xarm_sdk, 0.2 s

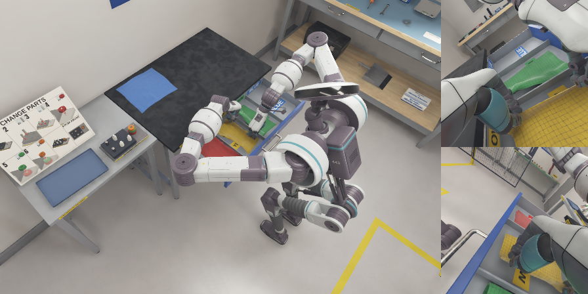R 420 12 776, 0 1 -100, -1 100 1, 0, tips 19 51 153, 29 65 155, 5 56 152. L 592 6 778, 0 -1 -100, -1 100 -1, 0, tips 21 -40 152, 31 -57 153, 7 -54 151. Base. Camera -5 928 2158, 31 -44 -84, -75 -66 7
right.set_servo_cartesian([419.8, 11.7, 776.3, 179.6, 0.0, -179.6])
right.set_gripper_position(0)
right.move_thumb(19.3, 51.0, 153.4)
right.move_index(28.9, 64.7, 155.5)
right.move_middle(5.2, 56.3, 152.4)
left.set_servo_cartesian([592.4, 6.4, 778.1, -179.5, 0.1, -179.2])
left.set_gripper_position(0)
left.move_thumb(21.5, -40.3, 152.4)
left.move_index(31.2, -57.2, 153.1)
left.move_middle(6.8, -54.5, 151.5)
base.move(0.0, 0.0, 0.0)

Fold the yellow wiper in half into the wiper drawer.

right.set_servo_cartesian([419.2, 19.4, 788.3, 179.7, -0.1, -179.6])
right.move_thumb(24.8, 81.7, 139.8)
right.move_index(28.6, 41.2, 145.2)
right.move_middle(6.8, 50.8, 149.6)
left.set_servo_cartesian([591.8, 12.7, 790.1, -179.5, 0.0, -179.2])
left.move_thumb(24.7, -66.7, 143.2)
left.move_index(28.8, -40.7, 145.0)
left.move_middle(7.0, -51.4, 148.9)
base.move(0.0, 0.1, 0.0)
